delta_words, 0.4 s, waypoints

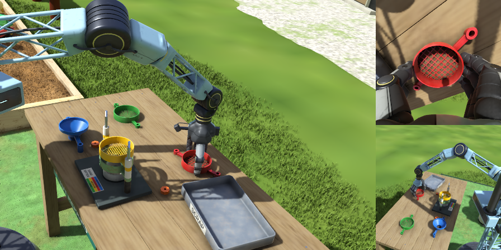R 136 865 1169, 0 100 -1, -1 1 100, 108, tips 0 -67 176, 30 58 178, 0 64 178, -30 57 178. Base. Camera 1652, 6 52 85, 99 -12 0

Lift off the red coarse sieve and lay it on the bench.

R down 1 near 1 tipaway 0 close 15t500521500i500490499m500483500r500492500
